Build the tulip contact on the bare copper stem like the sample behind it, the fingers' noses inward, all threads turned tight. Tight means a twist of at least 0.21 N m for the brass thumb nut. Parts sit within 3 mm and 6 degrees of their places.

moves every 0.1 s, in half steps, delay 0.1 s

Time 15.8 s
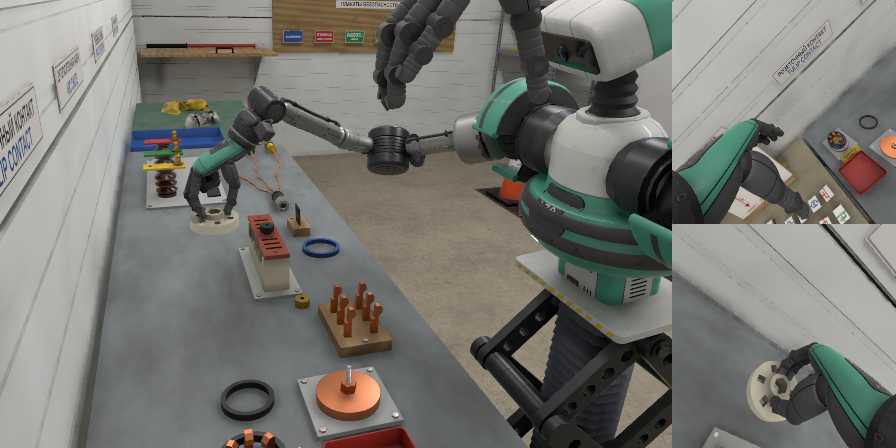C523 R448600496499600500403500474031t516525624i524571625m506570625r490543556l478542551e532583553 L525517356500600500599500511096t515512623i521394624m504394625r487393622l472396602e591539347

R581524403
R579522404500502500500
R581522403
R579522404500502497500
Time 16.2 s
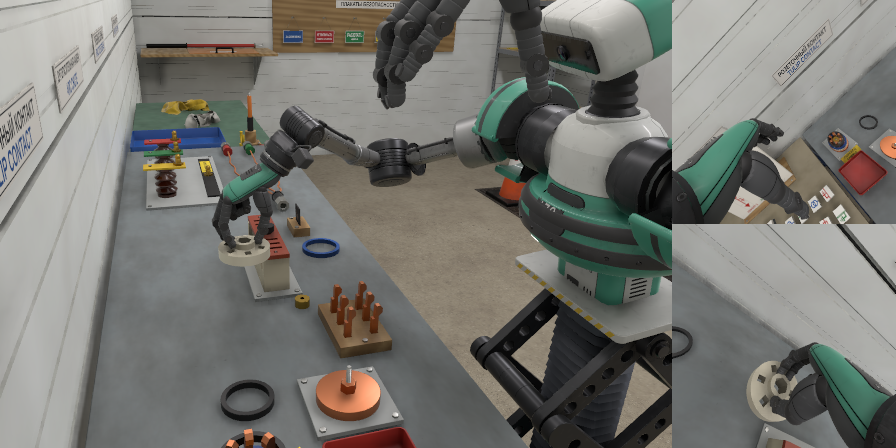C523 R465606475499600500403499475031t516525624i524571625m506570625r490543556l478542551e533589549 L525516356500600500599500511096t515512623i521394624m504394625r487393622l472396602e591539347

R579522404e488520450
R579522404
R579522404500502500500
R579522404
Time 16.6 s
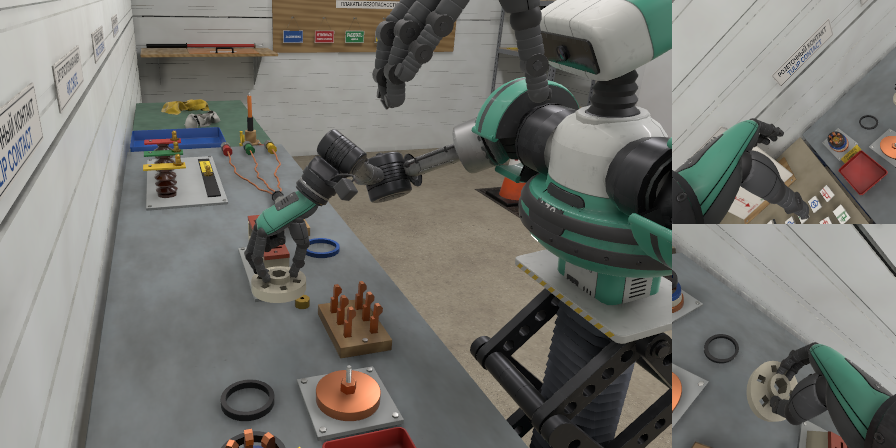C523 R482611454500600500403500476031t516525624i524571625m506570625r490543556l478542551e530594538 L525516356500600500599500511096t515512623i521394624m504394625r487393622l472396602e591539347

R579522404
R579522407
R576520412499502498500e503512422
R568518421e504508427
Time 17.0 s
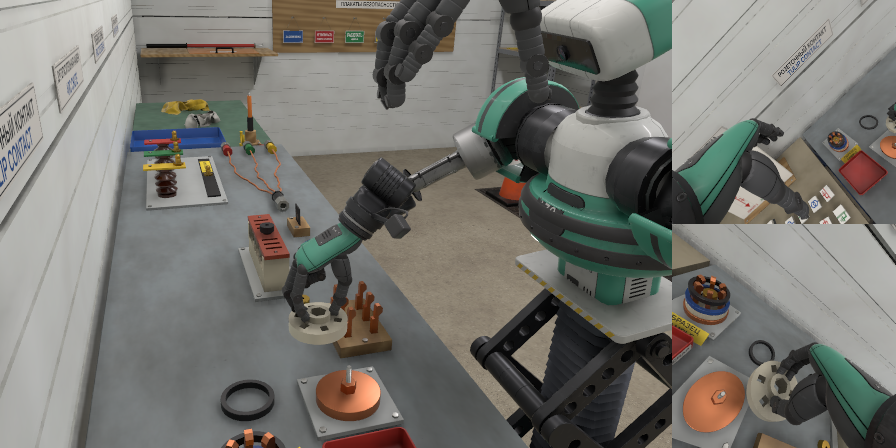C523 R499616434500600500403500477031t516525624i524571625m506570625r490543556l478542551e530599521 L525516356500600500599500511096t515512623i521394624m504394625r487393622l472396602e591539347

R550514441e506506444
R534510459500500500500t501519495m500490496
R516502479
hold
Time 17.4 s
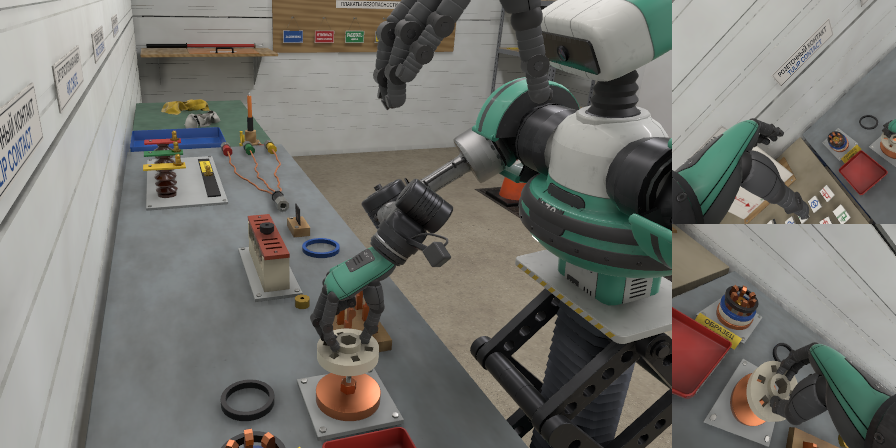C523 R509619422500600500402500478031t516525624i524570625m506569625r490543556l478542551e531601509 L525516356500600500599500511096t515512623i521394624m504394625r487393622l472396602e591539347

hold
hold
R501516504500502500500
R502534509500506500500
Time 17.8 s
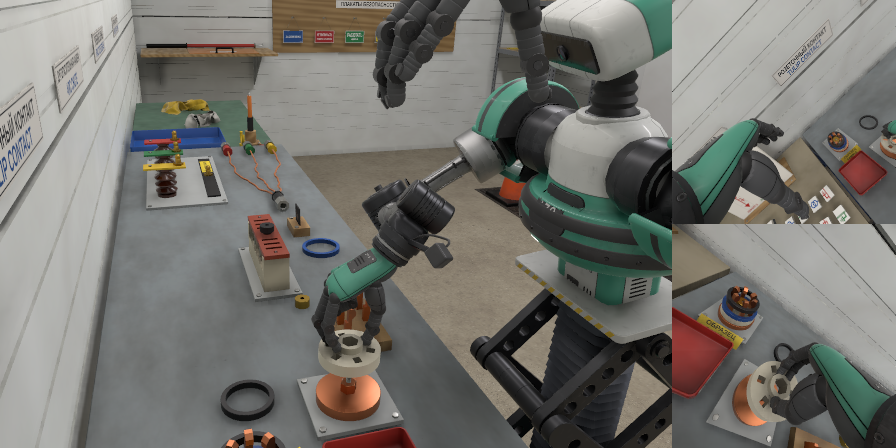C523 R509619422500600500402500478031t515524624i524570625m506569624r490543556l478542551e531601508 L525516356500600500599500511096t515512623i521394624m504394625r487393622l472396602e591539347

R501542507
R500540503
R501534502
R500524500
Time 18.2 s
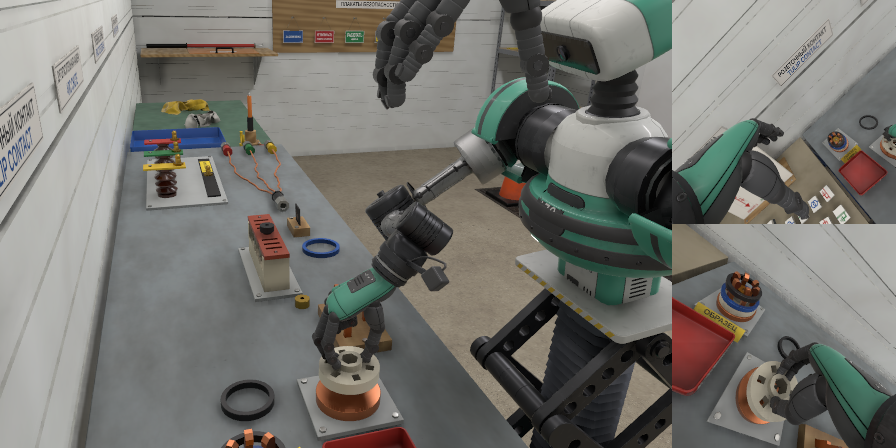C523 R509629423500600500402500480031t515524624i524570625m506569624r490543556l478542551e533604510 L525516356500600500599500511096t515512623i521394624m504394625r487393622l472396602e591539347

R500520500500498500500
R500520500500496500500
R500518500498494501500
R501516502498494501500
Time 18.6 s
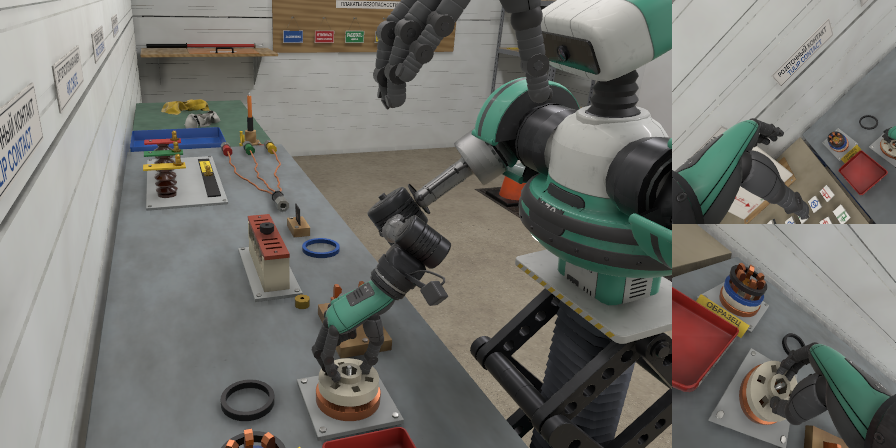C523 R509633423500600500402500478031t515524624i524570625m506569624r490543556l478542551e534606511 L525516356500600500599500511096t515512623i521394624m504394625r487393622l472396602e591539347

R501508502500496500500
hold
L500500500
hold
R500502503t501515496i499492498m499493498
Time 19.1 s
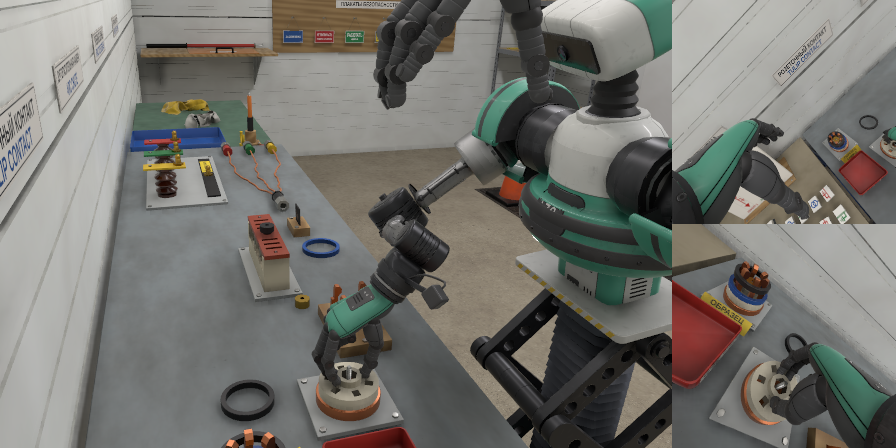C523 R509635423500600499403500476031t516524624i524570625m506569624r490543556l478542551e535606513 L525516356500600500599500511096t515512623i521394624m504394625r487393622l472396602e591539347

Rt500505499i500497499m500498499
R500498500t500499500i500501500m500501500
R500480500t500499500i500501500
R499458506500498500500t500498500i499502500m500502500e487482500
R493440526500488500500t500498500i500502500m500502500e480474526
R483440552500476500500t500494500i500505500m500506500r500498504l500498504
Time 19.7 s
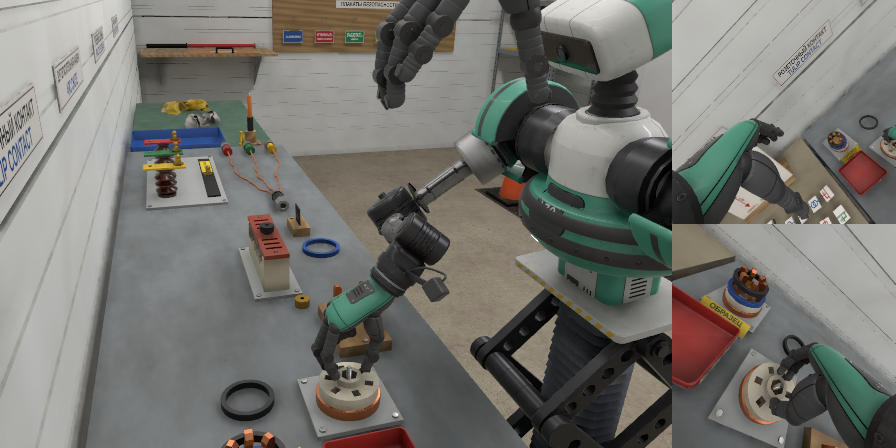C523 R509631423500600500403500476034t516522624i524572625m506571624r490543556l478542551e534605513 L525516356500600500599500511096t515512623i521394624m504394625r487393622l472396602e591539347

R475462583500464500500r500499504l500499503
R468484603500454500500r500498507l501498505
R467498615500450500500l500500503
R466502616500450500500m500501500r500500503l500500503
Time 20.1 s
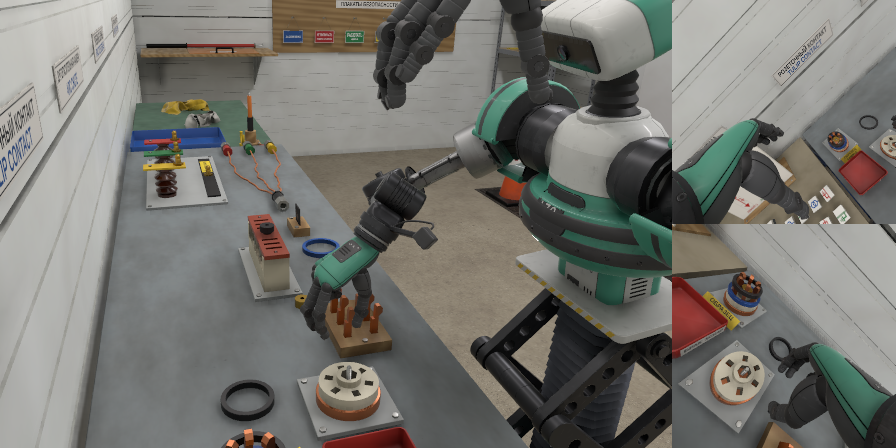C523 R504622439500600500412500452045t515517624i524577625m506576625r490541561l478540555e533600533 L525516356500600500599500511096t515512623i521394624m504394625r487393622l472396602e591539347

R466504613500450500500r500500502l500500502e545446631
R466504613500450500500r500500502
R464504614500450500500
R464504614502450499500r500500501l500500501
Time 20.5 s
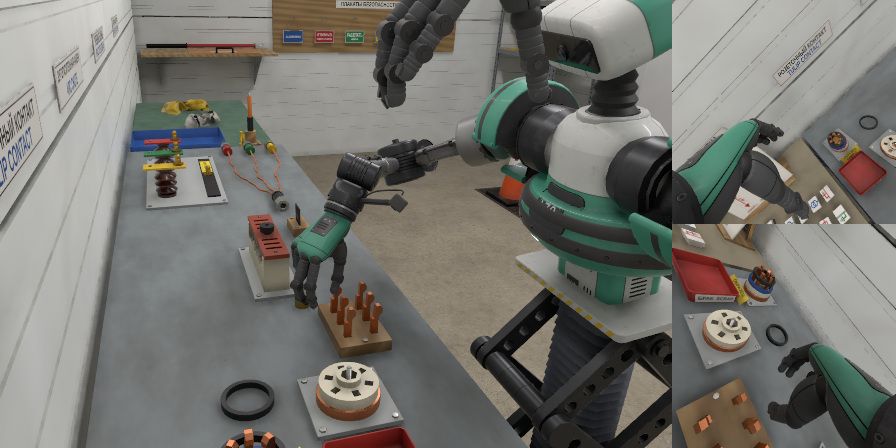C523 R497623464500600500436500423046t516516624i524577625m506577625r490540565l478540558e542590561 L525516356500600500599500511096t515512623i521394624m504394625r487393622l472396602e591539347

R468508612502450499500
R470516602500454500500
R477534579500464500500l501499501
R485550551500476500500
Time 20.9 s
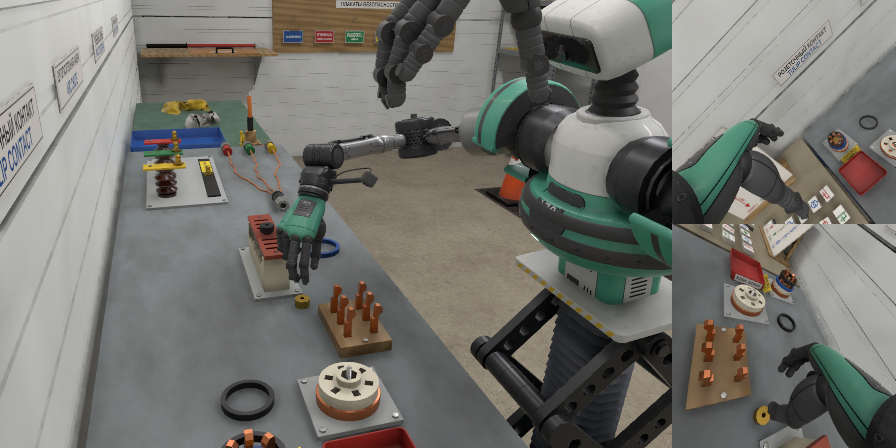C523 R490625488500600500467500405046t516516624i524577625m506577625r490540566l478540559e551579574 L525516356500600500599500511096t515512623i521394624m504394625r487393622l472396602e591539347

R493552524500488500500
R499542506
R502524499
hold
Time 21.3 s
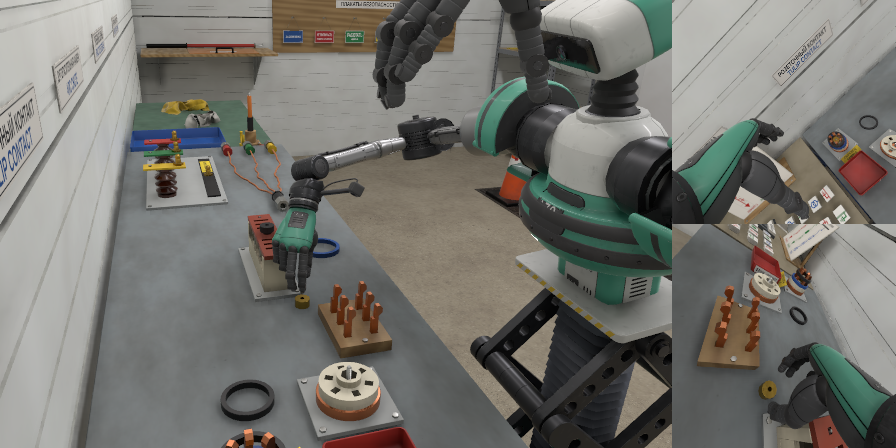C523 R488635495500600499478499402046t516516624i524577625m506577625r490540566l479539560e553581574 L525516356500600500599500511096t515512623i521394624m504394625r487393622l472396602e591539347

hold
hold
R500518497
R499534496502500499500
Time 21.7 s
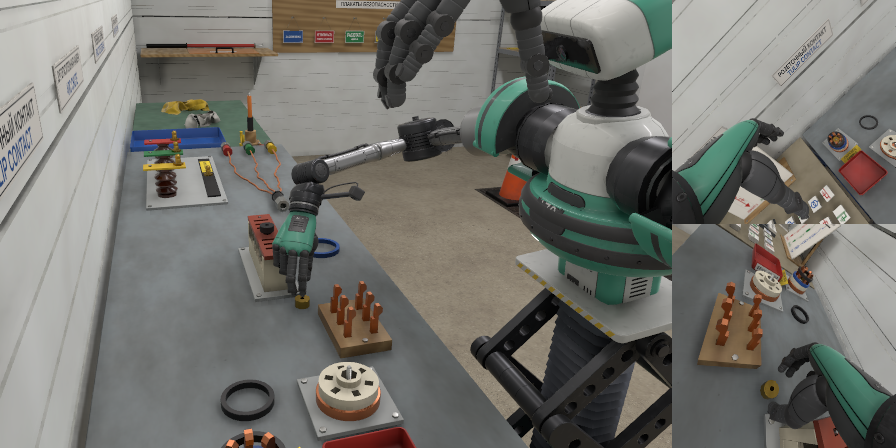C523 R488637495500600499478499402046t516516624i524577625m506577625r490540566l479539560e553581574 L525516356500600500599500511096t515512623i521394624m504394625r487393622l472396602e591539347

R500540497
R500532497t499503500i500498500m500498500
R502520499t499508500i500492500m500493500
R500508500t500512500i500489500m500489500
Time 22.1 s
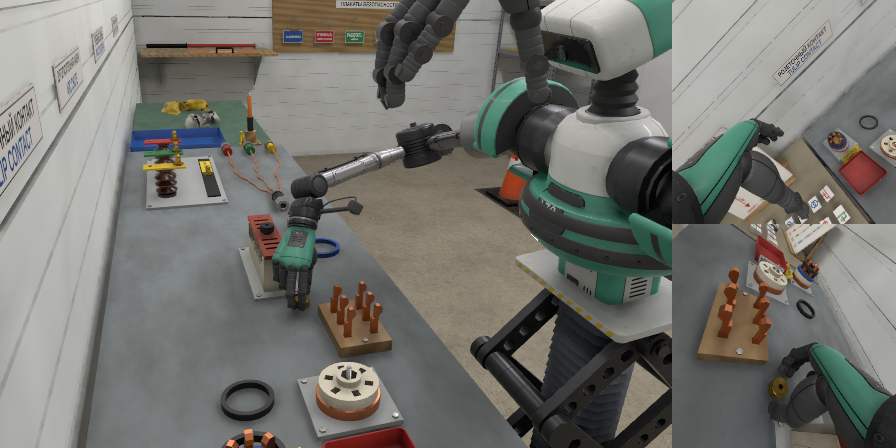C523 R488644494501600500478500402043t515518624i524576625m506576625r490540566l479539560e553585573 L525516356500600500599500511096t515512623i521394624m504394625r487393622l472396602e591539347

Rt500510500i500490500m500489500
R500500500t500503499i499499500m500499500
R500502500t501507498i499498499m500500499r500500498l500501498
Rt501514496i499495498m500497498r500500497l500500497
